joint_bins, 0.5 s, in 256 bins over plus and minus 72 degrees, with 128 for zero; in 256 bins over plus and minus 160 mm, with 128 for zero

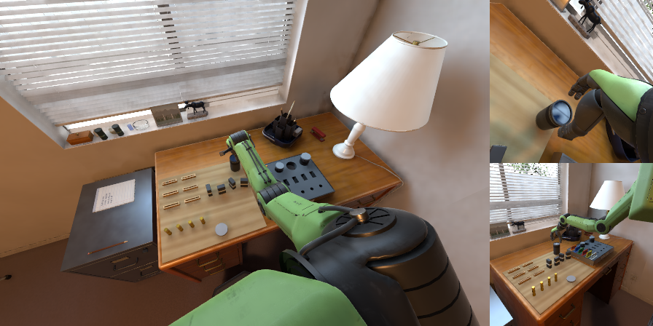R joints 33 9 61 -57 0, 662 -265 132, -2 -12 -99, 100 -9 -1, 68, tips 15 5 124, 24 88 126, 6 89 125, -10 41 66. Torso joints 824. Base. Head -28 52. Camera 117 -35 812, 54 -29 -79, -47 -88 0

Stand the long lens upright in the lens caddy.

129 128 122 133 128 182 128 128 128 128 128 128 128 128 128 128 128 128 128 128 128 128 128 128
